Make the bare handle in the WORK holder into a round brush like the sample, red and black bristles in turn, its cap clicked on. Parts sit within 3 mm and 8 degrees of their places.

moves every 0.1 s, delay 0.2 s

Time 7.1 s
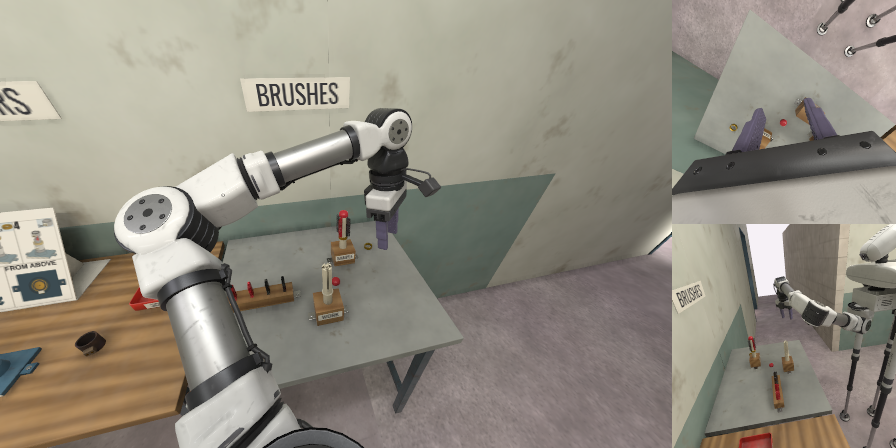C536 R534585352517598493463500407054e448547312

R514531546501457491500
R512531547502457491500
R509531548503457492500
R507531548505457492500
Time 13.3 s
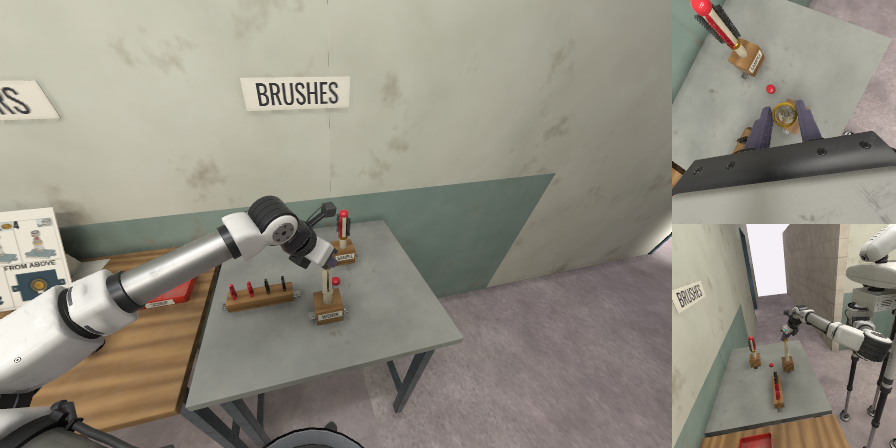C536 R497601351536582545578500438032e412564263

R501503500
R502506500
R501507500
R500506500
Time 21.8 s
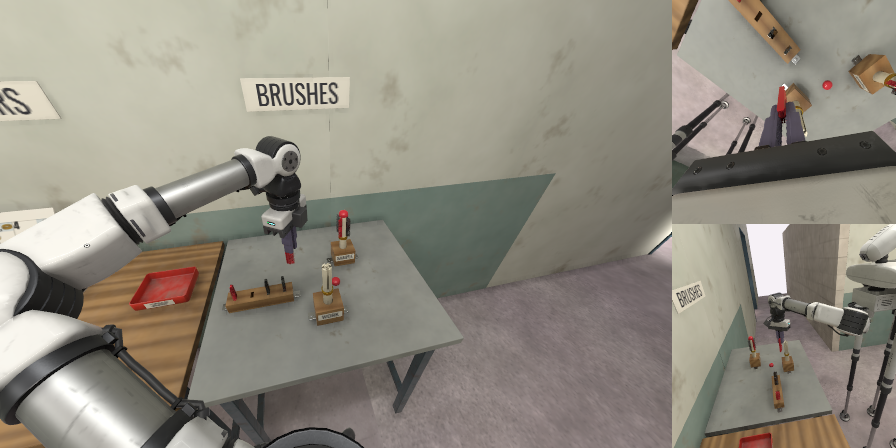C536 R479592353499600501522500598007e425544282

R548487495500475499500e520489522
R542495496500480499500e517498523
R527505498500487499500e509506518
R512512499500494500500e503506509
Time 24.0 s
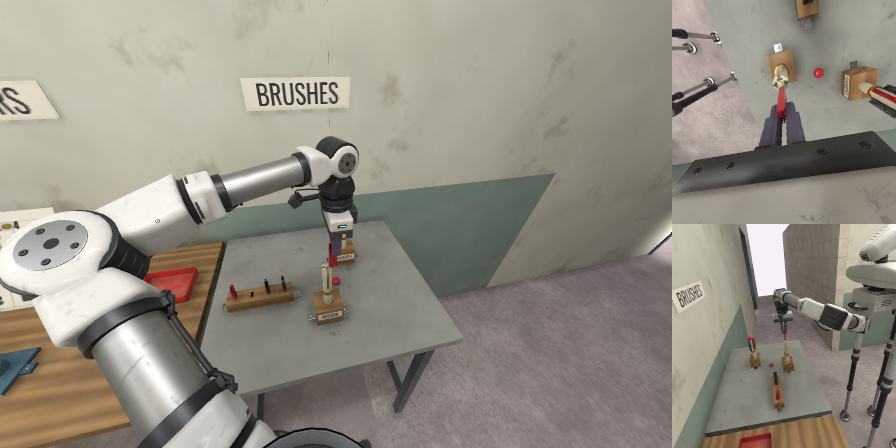C536 R502594351500600500477500597007e432544294

R500528501
R500532501
R499529500
R499522500e497513504
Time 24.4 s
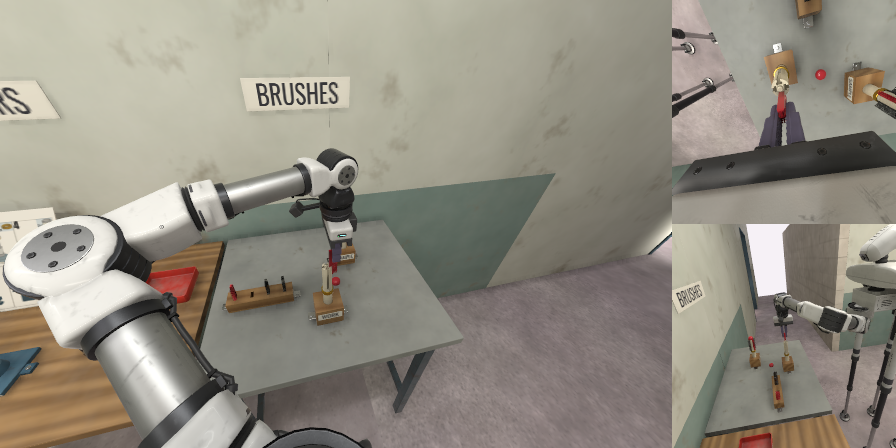C536 R502603351500600500478500597007e431548295

R500517500
R500513500
R500507500
hold
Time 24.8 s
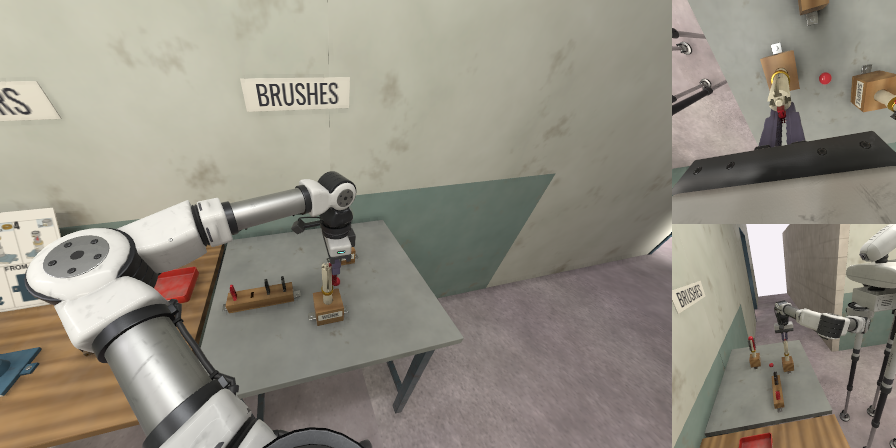C536 R502613351500600500478500597007e430552296

hold
R500501500500500500516
hold
hold
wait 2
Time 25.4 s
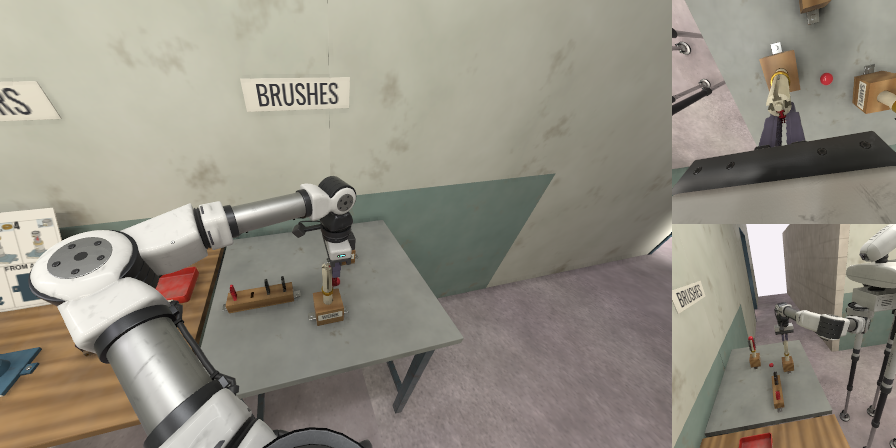C536 R502614351500600500478500597007e430553297

hold
R500493500
R500481500
R494472501500504500500
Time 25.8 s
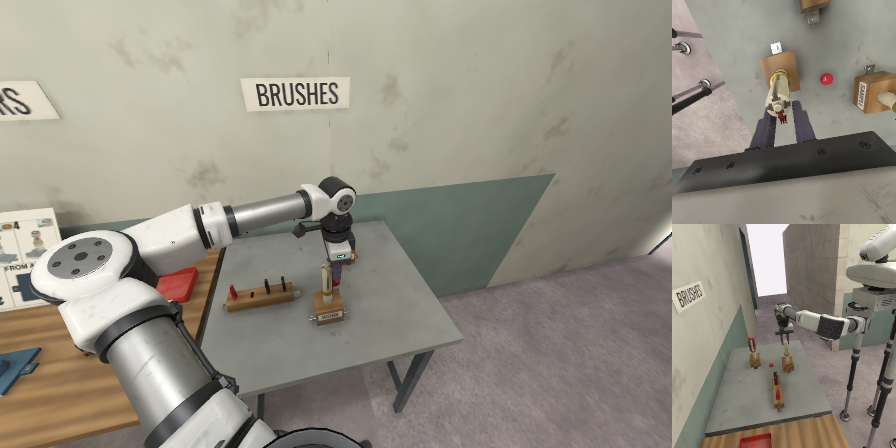C536 R502613351500600500478500597023e430552296

R483471502500511500500
R469482505499520500500
R457500508499529501500
R452514509500536501500
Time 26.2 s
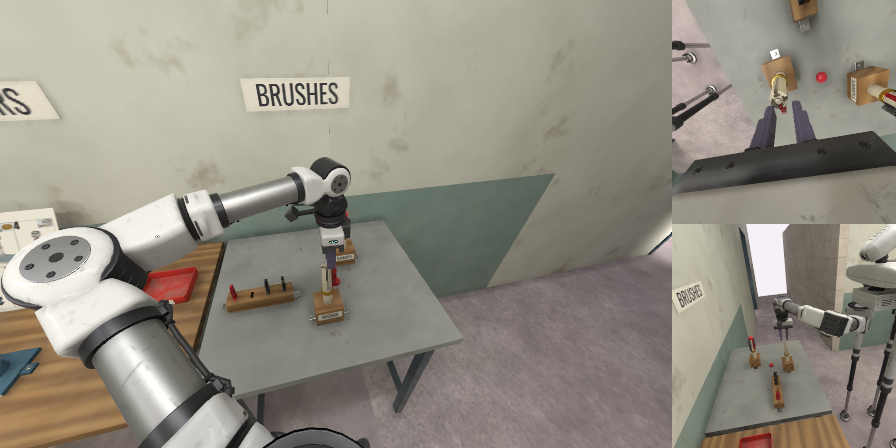C536 R495603352500600500493500600023e428550292

R452521508500540500500
R453524507500541500500
R455526507500541501500e485529484
R457528508500541501500
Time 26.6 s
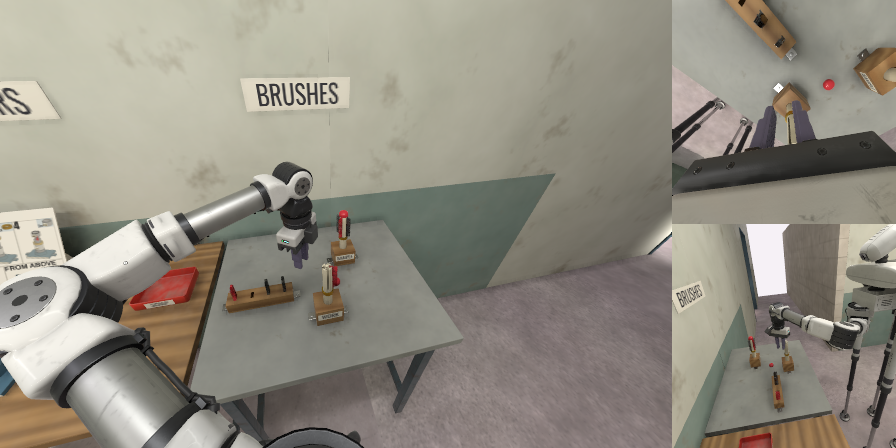C536 R474610356500600500548500588023e420561284

R458530508500541500500
R460533507500538500500
R464537506500534500500
R474537504500526501500
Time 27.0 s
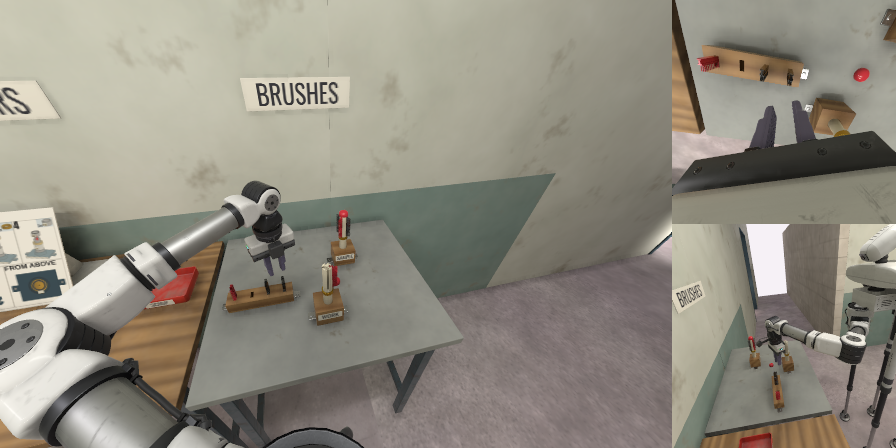C536 R457623359500600501588500547023e415572278

R486534502501515501500
R495529501501506500500
R499525500500502500500
R500518500
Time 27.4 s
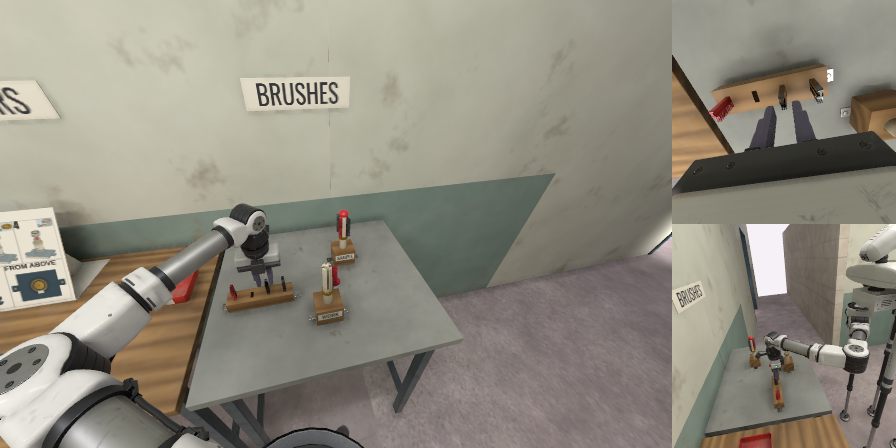C536 R449638360500600502597500523023e414580276

hold
hold
hold
R500500500
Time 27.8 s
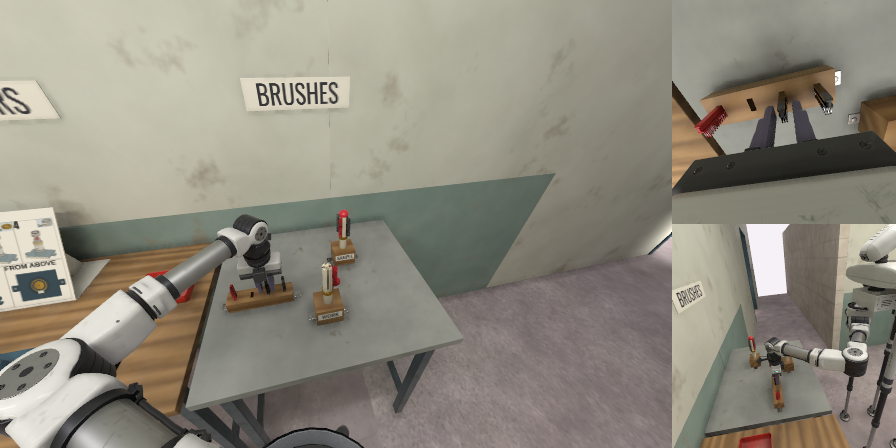C536 R449642360500600501598500522023e414582276

R500500500500500500483
hold
hold
hold
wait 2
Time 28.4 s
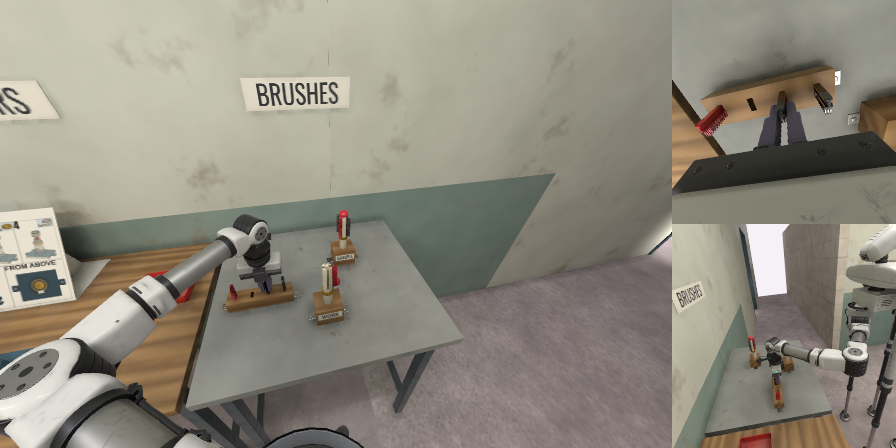C536 R449642360500600501598500522008e414582276

R500498500
R500488500
R500477500
R501469500
R502465499
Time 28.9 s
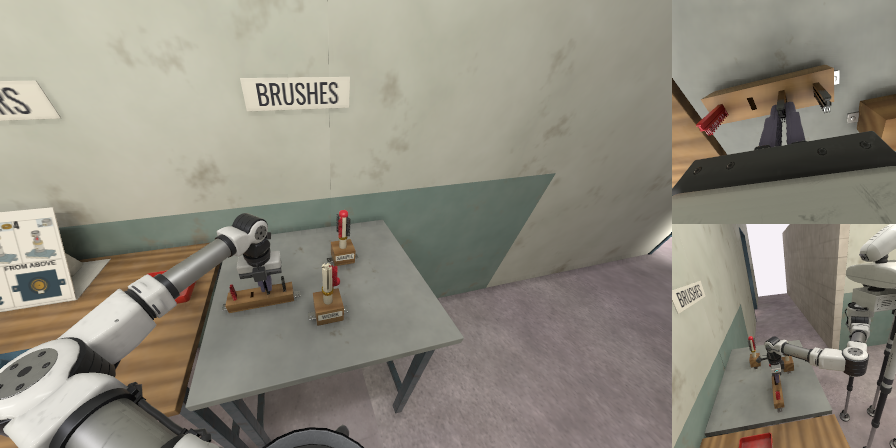C536 R449639360500600501598500522007e414579276

R509459497e502482502
R518455494e503480503
R527455492e505477506
R532456490e506474506
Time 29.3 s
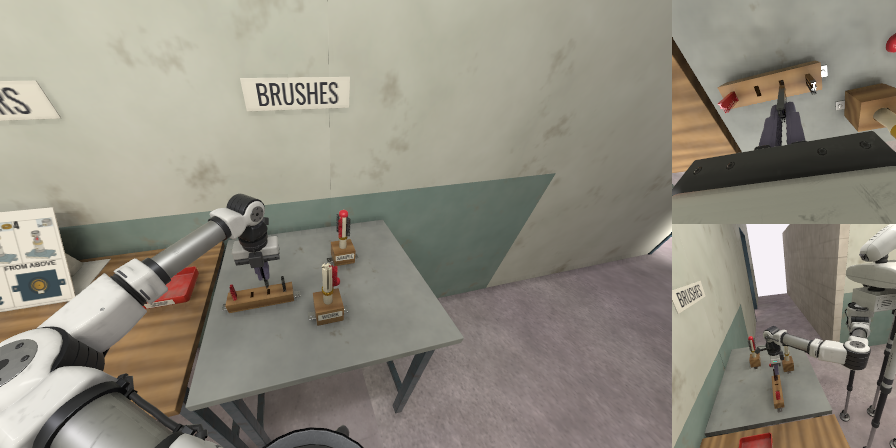C536 R452622359500600502598500522007e415571277

R535459488e509463504
R538461487e511461504
R541464486499500499500
R542466486
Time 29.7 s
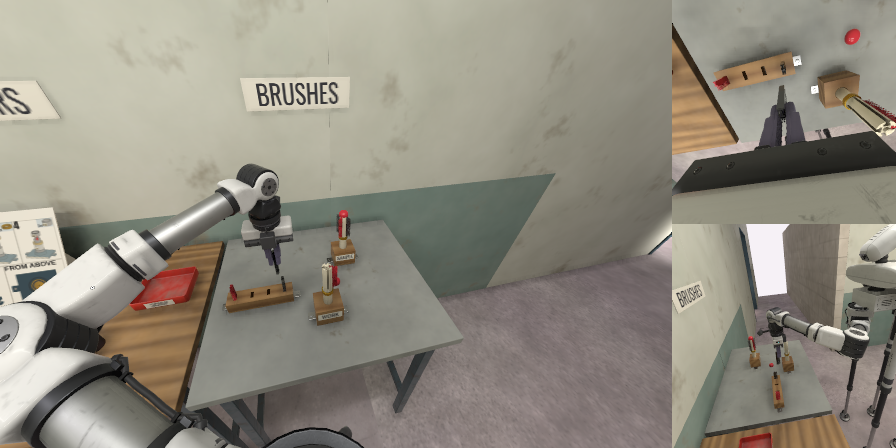C536 R465604354499600501598501522007e418557279

R544470486
R545473485
R543482485e514491518
R538492487499500500500e512498519
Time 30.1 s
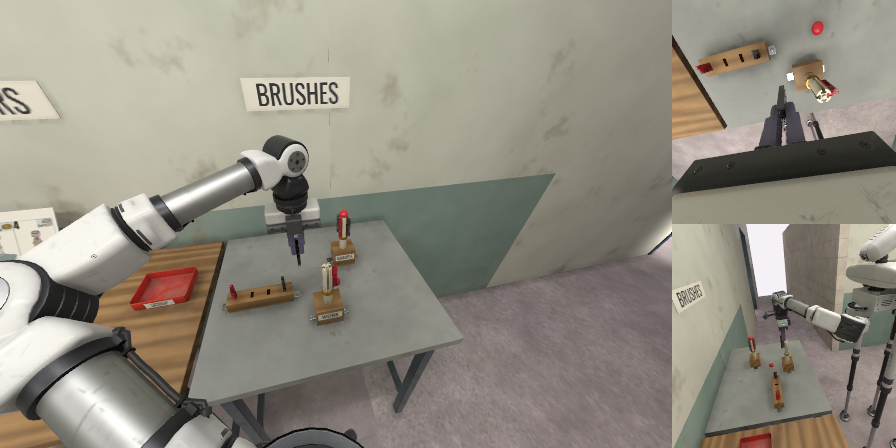C536 R484590348500600501598500522007e424547284

R525504492
R511511497
R502509499
hold
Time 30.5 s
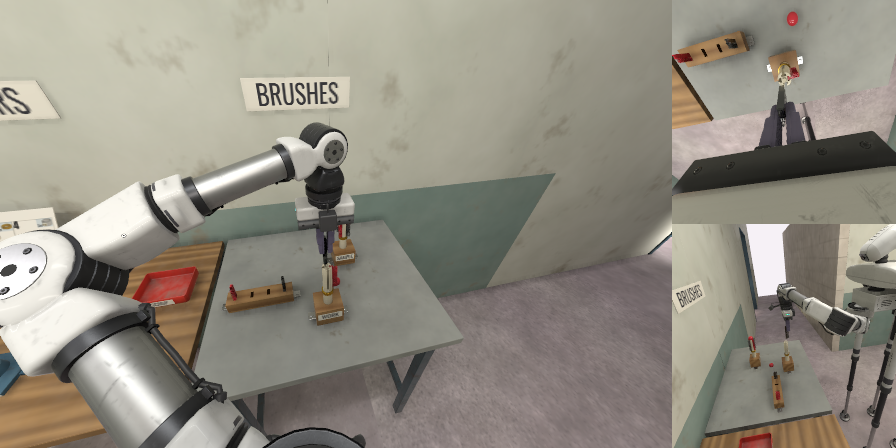C536 R497589344499600500597501522007e427547290

hold
hold
R500503501
R500506501
R501506500
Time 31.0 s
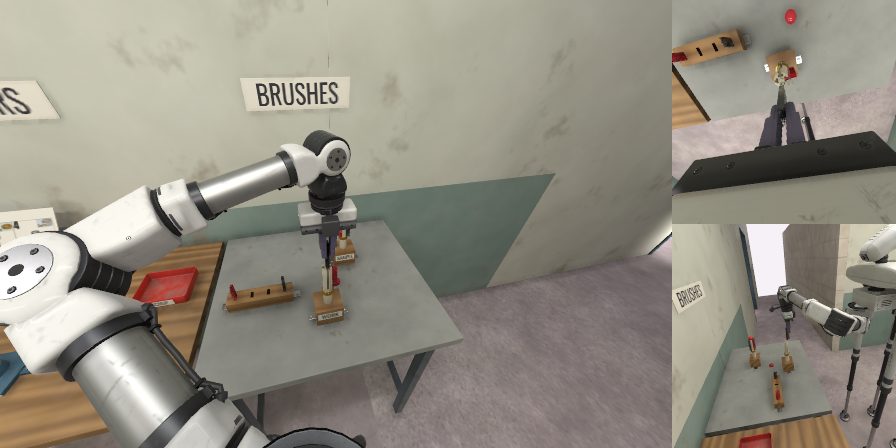C536 R497590344500600500597500522007e427548290

R500506500
R500506500
R500507500
R500505500
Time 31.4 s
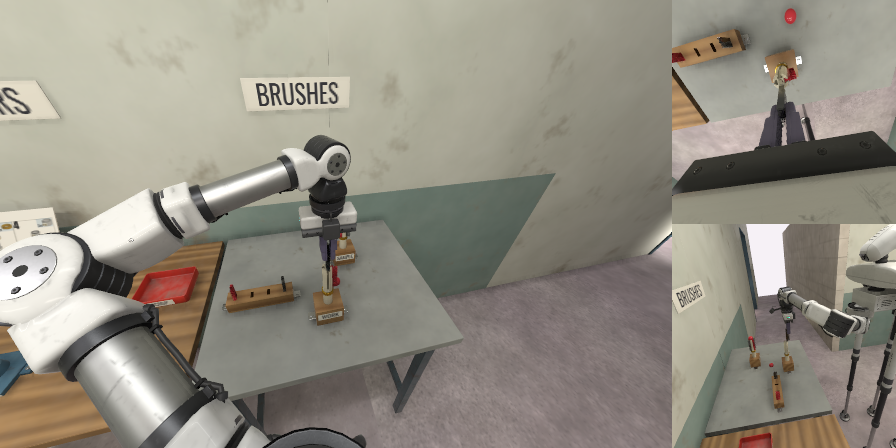C536 R498593344500600500597500522007e427549290

hold
hold
hold
R500509500
R500520500
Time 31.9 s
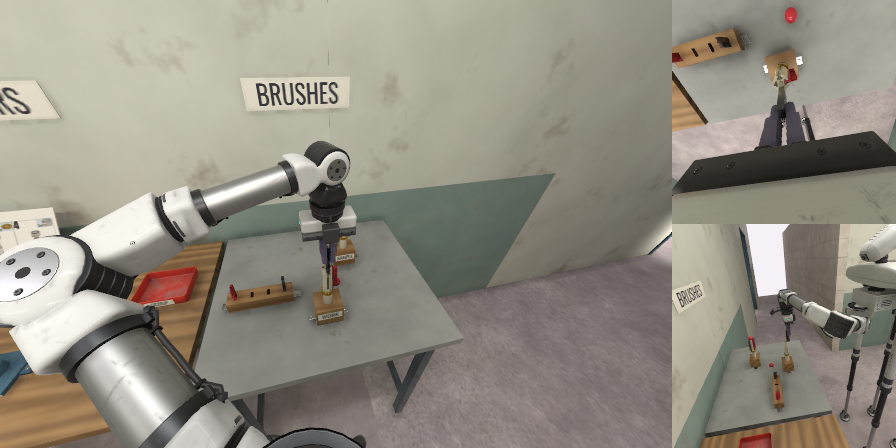C536 R498594344500600500597500522007e427549290

R500529500
R500532501
R499529501
R500523500
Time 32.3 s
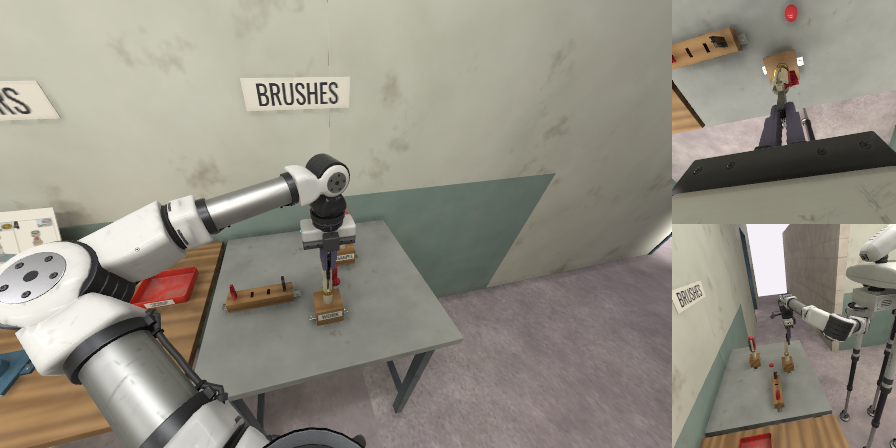C536 R498603344500600500598500522007e425554291

R500517500
R500513500
hold
R500502500
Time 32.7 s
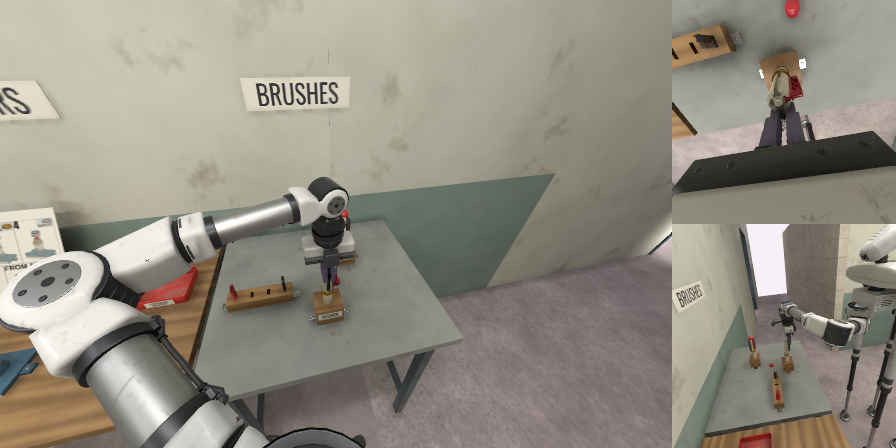C536 R498613344500600500598500522007e424557291

hold
hold
R500501500500500500516
hold
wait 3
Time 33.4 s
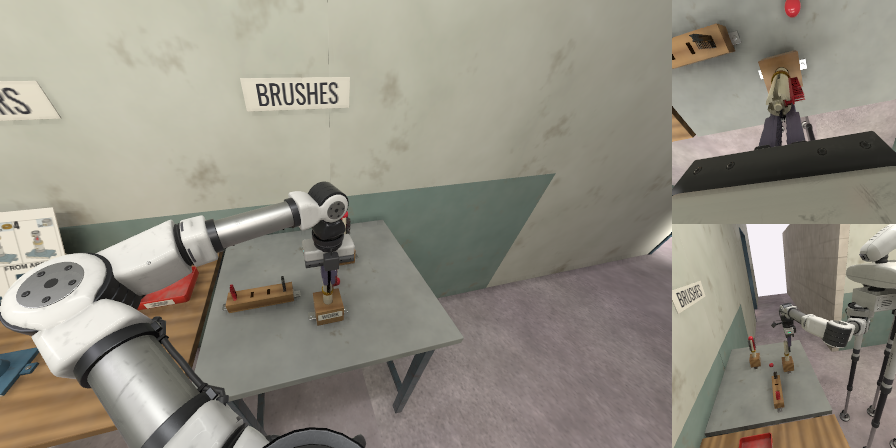C536 R498614344500600500598500522007e424557291

hold
R500492500
R500479500
R492472501
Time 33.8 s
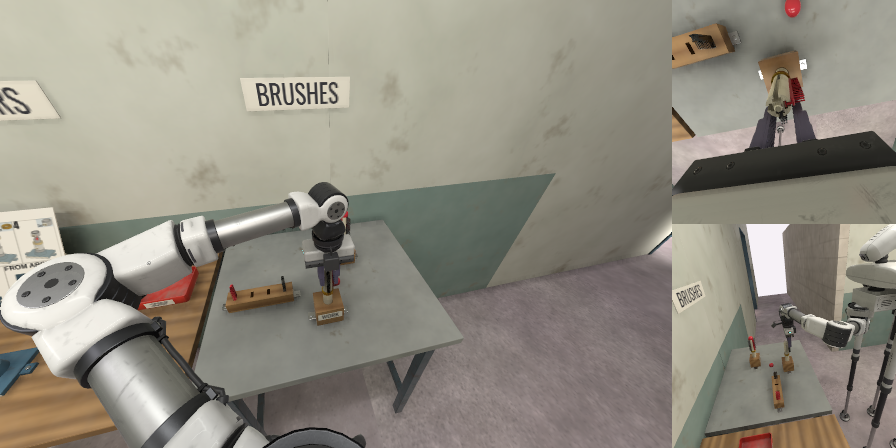C536 R498614344500600500598500522023e424557291

R480472503
R465481505e488501480
R453496506
R447509507
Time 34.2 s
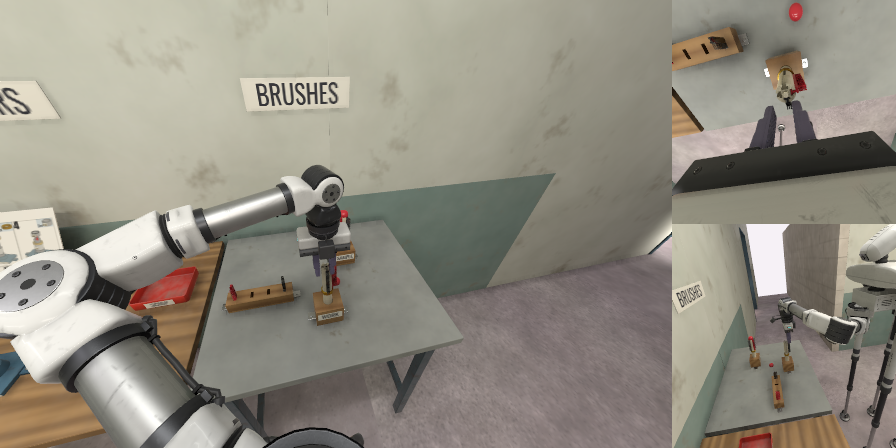C536 R489602345500600500597500522023e422554286

R446515508
R446517508
R446520508
R447521507501500501500
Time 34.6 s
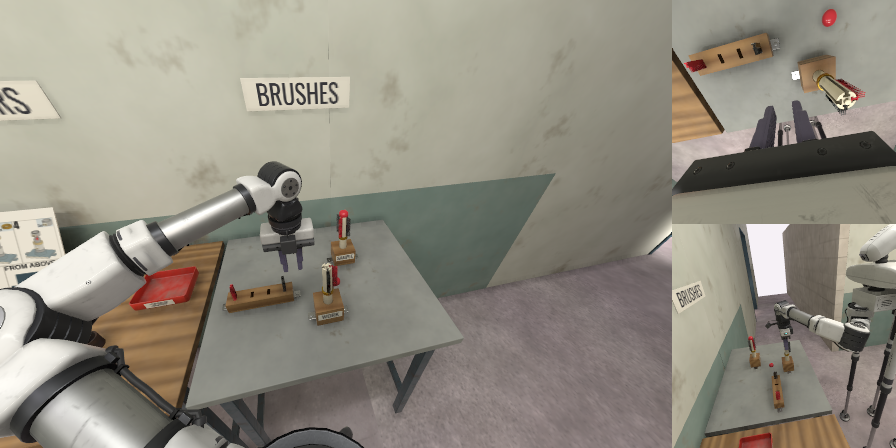C536 R470606348500600500598500522023e416560275

R449523507
R450524507
R450526508501500500500
R453529507
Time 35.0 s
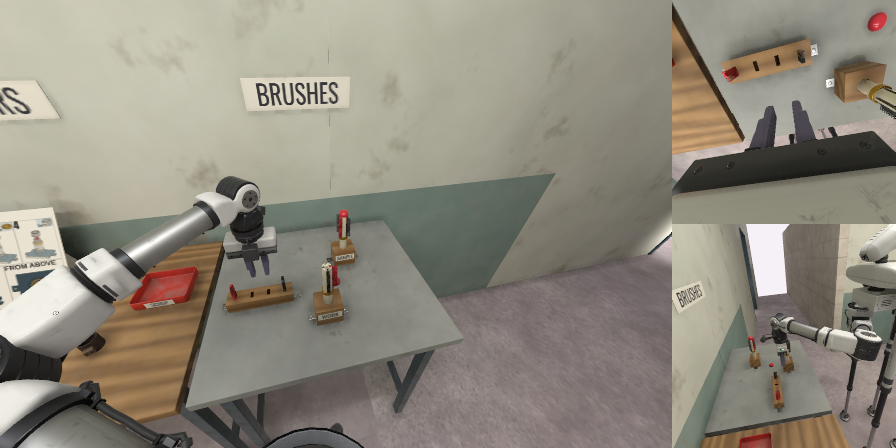C536 R447616351500600501598500522023e412567267

R457533506
R467534505
R481533503
R493530502e499518499
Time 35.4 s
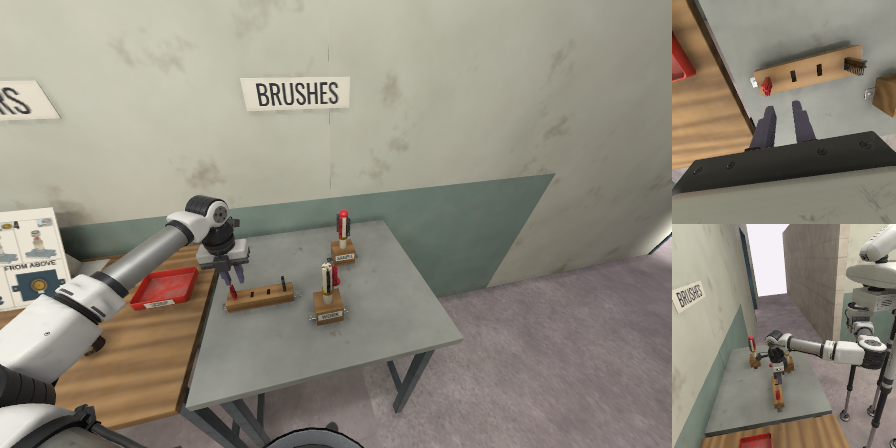C536 R428629353500600501598500522023e411574264

R499527501
R500519500
R500508500
hold
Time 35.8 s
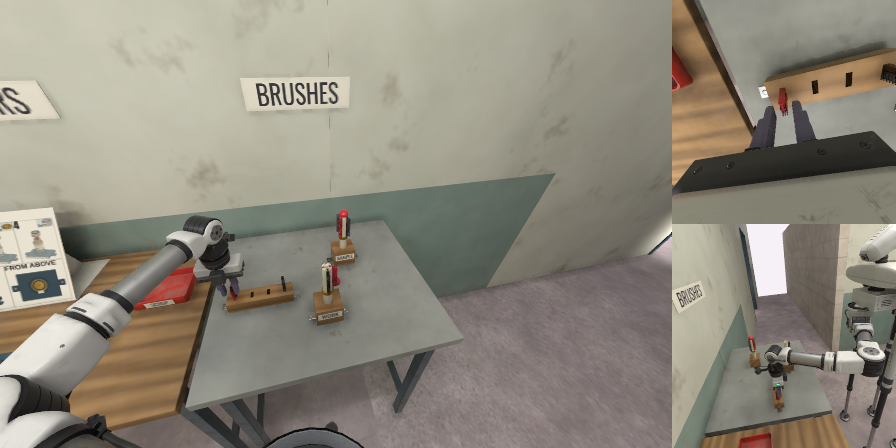C536 R425641354500600501598500522023e410581264

R501500500
hold
hold
R500500500500500500483
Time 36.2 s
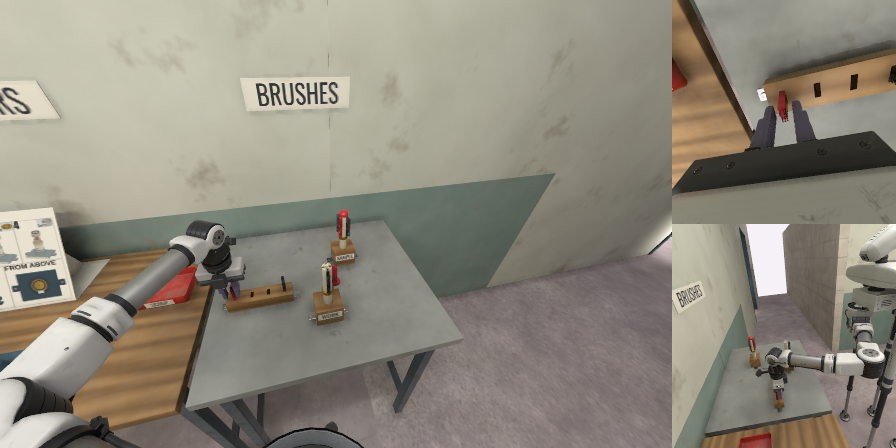C536 R425642354500600502598500522023e410581264

hold
hold
hold
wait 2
R500498500
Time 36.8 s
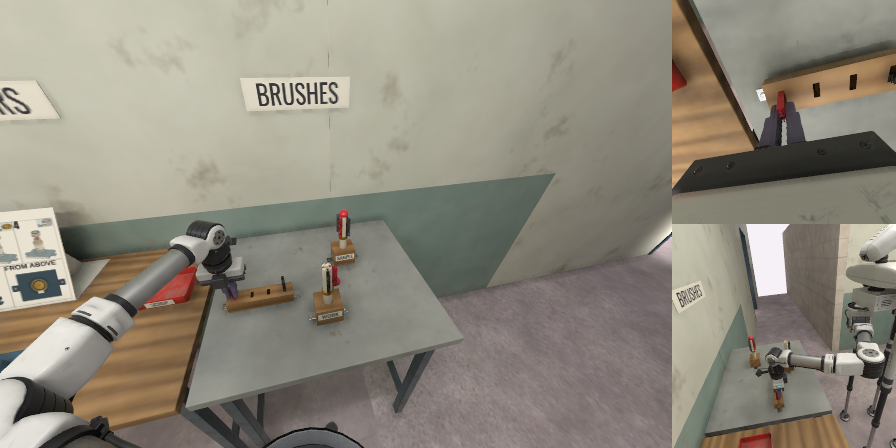C536 R425642354500600502598500522008e410581264

R500488500
R500477500
R501470500500501500500
R504466500500504500500
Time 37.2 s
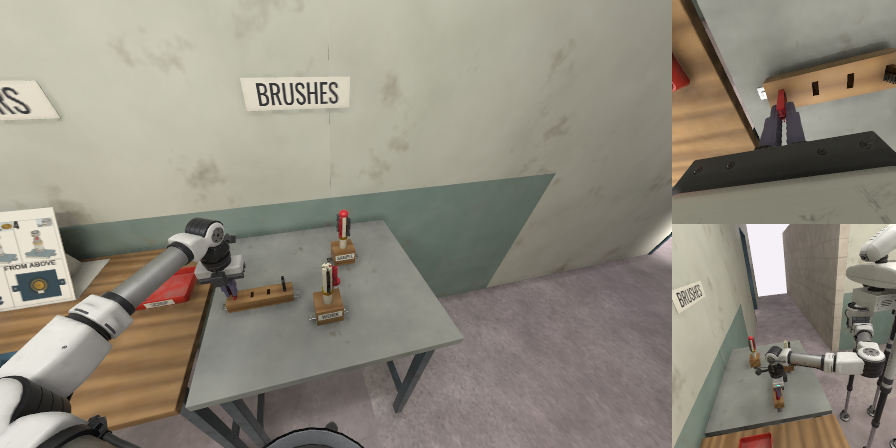C536 R425637354500600502598500522007e410578264

R514463499500511500500
R526460497500518500500
R535461497500525500500
R540463497499529500500
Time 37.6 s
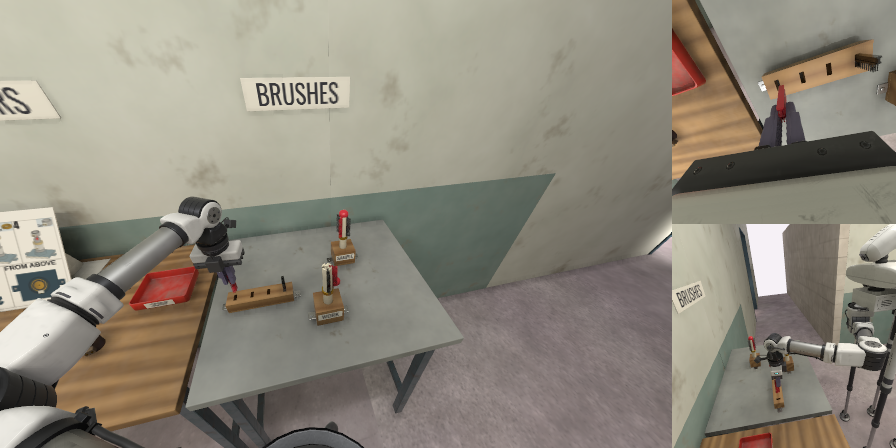C536 R431622354500600502600500507007e411570264

R542466496499532500500
R543467496499534500500e507480512
R545468496499535500500e510474514
R546469496499535500500e511478517
